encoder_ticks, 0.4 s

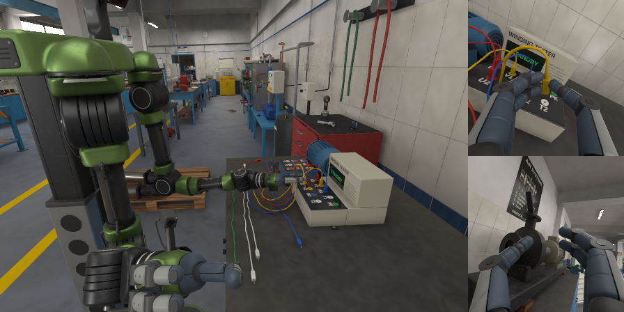R joints 69 -8 136 79 -49 0, 339 -610 1340, 43 -69 58, -90 -35 26, 40, tips 0 -29 145, 12 28 147, -12 28 146. L joints -17 -1 105 -100 15 -150, 665 67 1103, 99 10 -5, 11 -93 34, 7, tips 0 12 145, 12 -12 146, -12 -12 146. Torso joints 682. Base. Camera 364 -784 1531, 4 94 -35, 100 -5 -3
2839,1955,3598,2943,1486,2047,40,0,-29,145,12,28,147,-12,28,146,1851,2032,3240,911,2215,342,7,0,12,145,12,-12,146,-12,-12,146,682,0,0,2048

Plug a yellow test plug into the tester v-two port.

2839,1955,3598,2943,1485,2046,41,0,-29,145,12,29,147,-12,28,146,1974,2095,3155,693,2378,378,0,0,-3,138,12,2,140,-12,1,141,682,0,0,2048
